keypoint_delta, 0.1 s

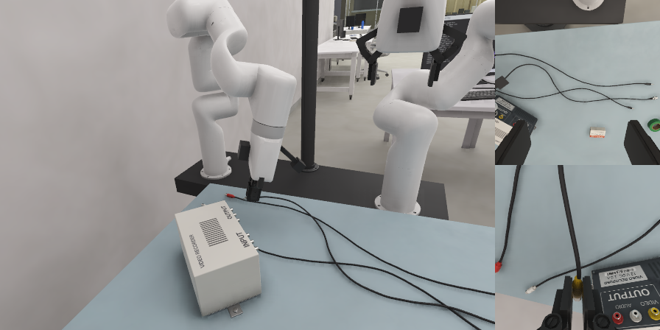R -11 373 615, -26 97 -2, 9 0 -100, 10. L 281 118 563, 0 100 0, 89 0 -46, 89. Camera 1283, -3 44 90, 100 7 0

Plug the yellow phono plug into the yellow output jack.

R510497473499500479503500499
